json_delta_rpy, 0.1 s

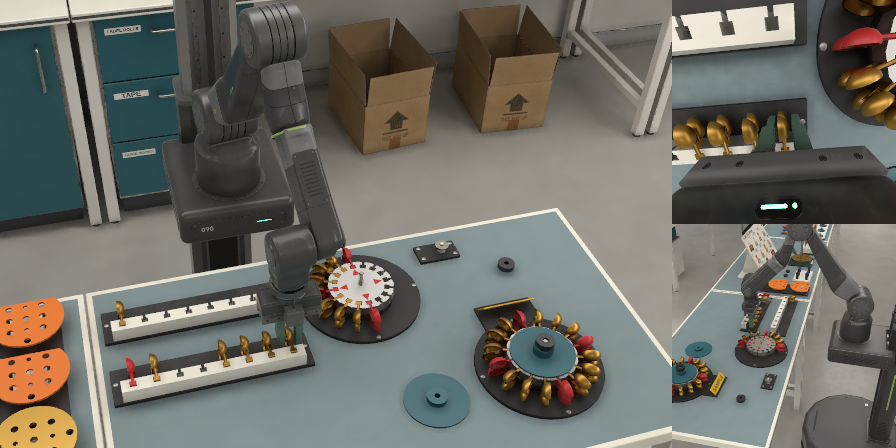R 564 19 22, 0 0 -100, -2 100 0, 21. Base. Camera 1700 -256 1313, -72 23 -65, 27 96 3

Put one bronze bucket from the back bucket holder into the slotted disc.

{"arm": {"grip": 0.00}}
